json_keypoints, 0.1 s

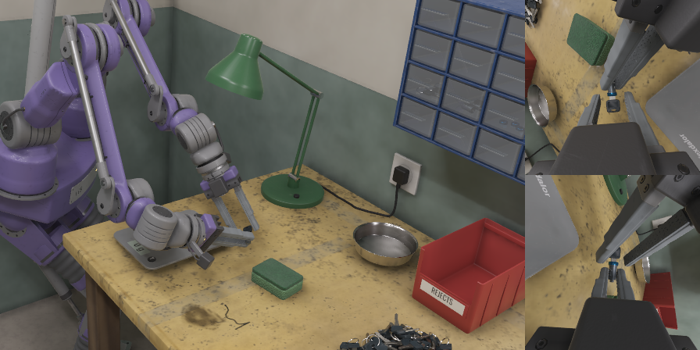R 486 -360 52, 69 60 -39, 53 -5 85, 12. L 482 -333 62, 54 -18 -82, -84 -5 -54, 36. Camera 579 -1574 824, -5 89 -45, 99 10 9
{"right": {"points": [402.4, -432.7, 99.6, 477.1, -359.4, 38.7, 494.2, -361.1, 66.1]}, "left": {"points": [417.3, -310.7, 161.2, 458.0, -334.1, 47.3, 505.4, -331.1, 77.6]}}

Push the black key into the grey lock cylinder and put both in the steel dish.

{"right": {"points": [408.5, -430.2, 104.1, 486.5, -357.8, 47.6, 497.3, -359.3, 64.3]}, "left": {"points": [409.8, -292.8, 171.6, 450.4, -317.5, 57.9, 497.8, -314.4, 88.1]}}
